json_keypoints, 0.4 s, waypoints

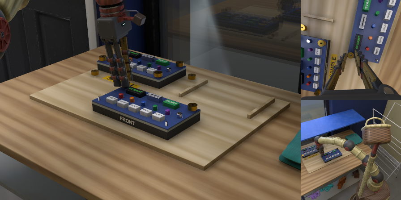R 613 492 78, 9 -7 -99, -87 -49 -4, 29. Base. Camera -6 -603 589, 49 76 -42, 83 -55 -3
{"arm": {"points": [602.2, 500.1, 197.2, 634.5, 503.6, 79.0, 591.5, 479.4, 76.9]}, "base": [0.0, 0.0, 0.000]}

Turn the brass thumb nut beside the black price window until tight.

{"arm": {"points": [602.3, 500.8, 196.8, 614.7, 516.2, 75.9, 611.3, 467.0, 79.4]}, "base": [0.2, -0.6, 0.000]}
